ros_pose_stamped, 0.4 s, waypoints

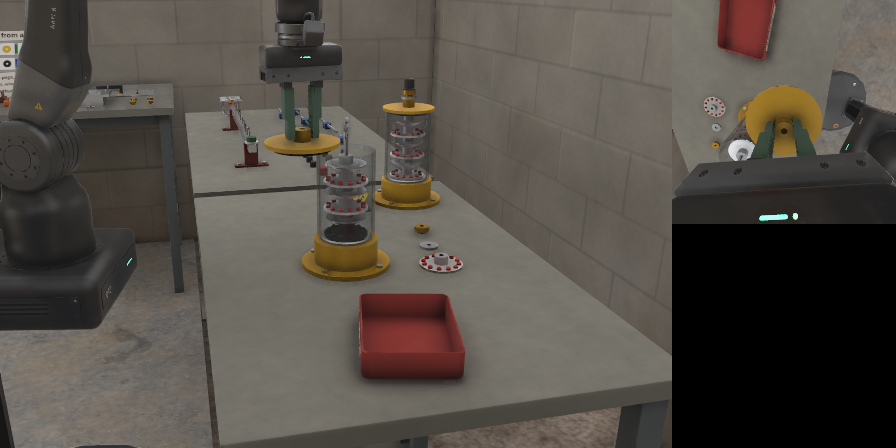R 499 -120 267, 0 1 -100, -95 -31 0, 25. Base. Camera 527 -1110 475, 2 94 -34, 100 -2 0
pose: {position: {x: 0.4994, y: -0.1203, z: 0.2668}, orientation: {x: -0.810, y: 0.587, z: 0.002, w: 0.003}}
gripper: {position: 0.0252}
base: {forward: 0.0000, left: 0.0000, turn_left: 0.000}

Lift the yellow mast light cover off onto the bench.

pose: {position: {x: 0.4785, y: -0.1600, z: 0.1313}, orientation: {x: -0.810, y: 0.587, z: 0.001, w: 0.001}}
gripper: {position: 0.0146}
base: {forward: -0.0001, left: -0.0001, turn_left: 0.000}
